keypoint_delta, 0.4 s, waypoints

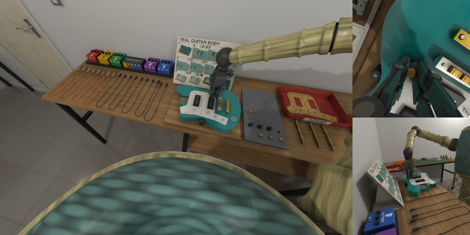R 234 556 574, 0 100 0, 1 0 -100, 17. Base. Head 7 55. Camera 637, 0 82 57, 100 0 0

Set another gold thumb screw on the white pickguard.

R500493499499499506499499495 B500500500 E500500
